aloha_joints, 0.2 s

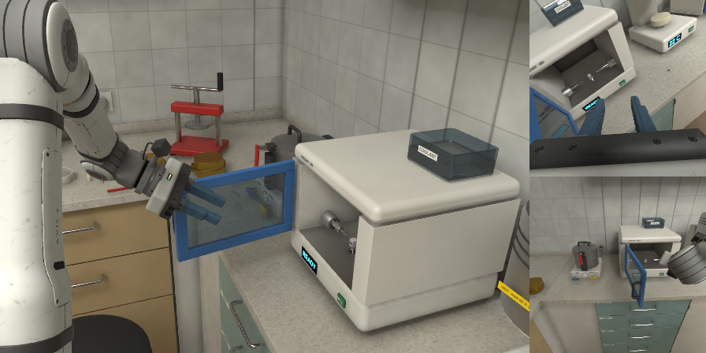R joints -74 22 115 -67 72 151, 372 380 262, 83 -30 -48, -46 -85 -26, 37. Torso joints 565. Camera 158 -418 703, 33 85 -41, 93 -36 1
[-1.292, 0.382, 2.004, -1.172, 1.260, 2.643, 0.34, 0.565]

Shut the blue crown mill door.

[-1.347, 0.416, 1.819, -0.888, 1.385, 2.642, 0.40, 0.565]
